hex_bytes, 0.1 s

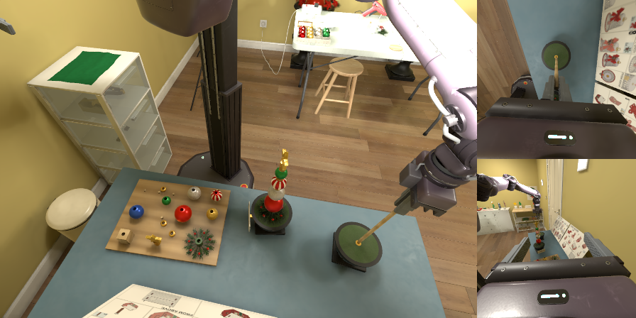R -530 213 490, 86 7 -51, -50 -10 -86, 110. L 357 455 240, 0 100 0, -41 0 -91, 8. Base. Camera 765, 1 78 63, 100 -1 0

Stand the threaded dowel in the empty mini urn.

8007FF7FB800800800000807802807800800800F04800800800
